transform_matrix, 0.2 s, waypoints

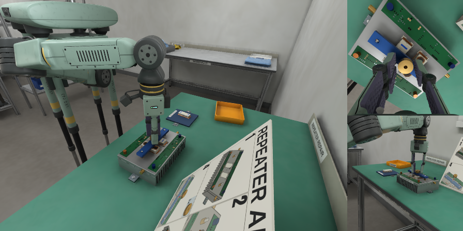R 723 -83 93, 0 0 -100, 78 -62 0, 32. Base. Camera 1020 -356 410, -54 66 -52, 76 64 3
matrix: 0.621 0.784 0.001 0.723 0.784 -0.621 -0.001 -0.083 0.000 0.002 -1.000 0.093; gripper: 0.032
base: 0.000 0.000 0.000

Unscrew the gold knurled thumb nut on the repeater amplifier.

matrix: 0.625 0.781 0.002 0.723 0.781 -0.625 0.000 -0.084 0.001 0.001 -1.000 0.092
